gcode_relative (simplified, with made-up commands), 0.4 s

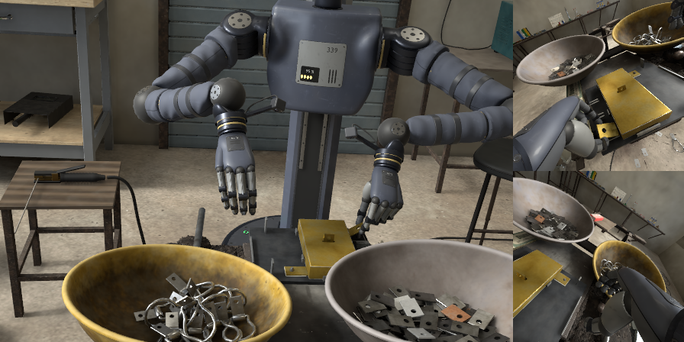R 612 -108 747, 5 15 -99, 97 24 8, 59, tips 15 10 125, 21 85 125, 4 82 125, -12 84 122, -28 84 109. L 490 136 657, 7 -29 -95, -98 -21 -1, 14, tips 14 -26 125, 16 -65 126, 7 -45 63, -10 -43 56, -22 -42 51. Base. Camera 1660 26 1296, -90 -10 -42, -14 99 6

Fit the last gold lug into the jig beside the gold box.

T1 G91 G1 X-24.1 Y-109.3 Z8.1 A-5.1 B-4.0 C-1.7 S47.5
T1 M100 (thumb) -0.1 0.5 0.0
T1 M100 (index) -0.1 -2.9 -0.2
T1 M100 (middle) 0.1 0.3 0.1
T1 M100 (ring) 0.0 -2.4 0.2
T1 M100 (little) 0.1 -3.5 -0.1
T2 G91 G1 X-0.6 Y1.7 Z-10.7 A0.0 B0.0 C0.0 S0.0
